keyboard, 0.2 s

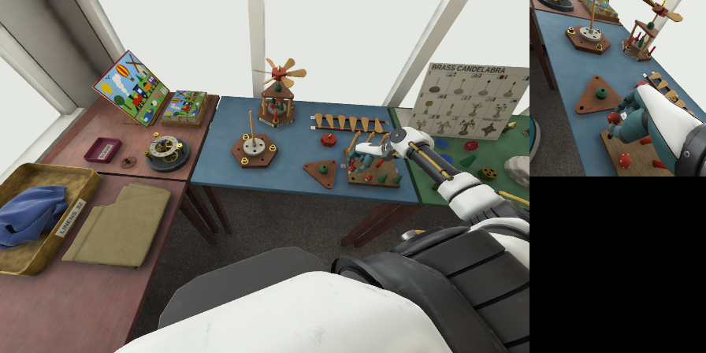R 344 643 467, -19 97 -14, -55 1 83, 12, tips 15 28 124, 16 66 125, 6 45 63, -10 42 56, -22 41 51. Base. Camera 732, 0 83 55, 100 0 0

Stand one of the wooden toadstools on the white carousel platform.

> a29 r10 w2 i1 l1 x12
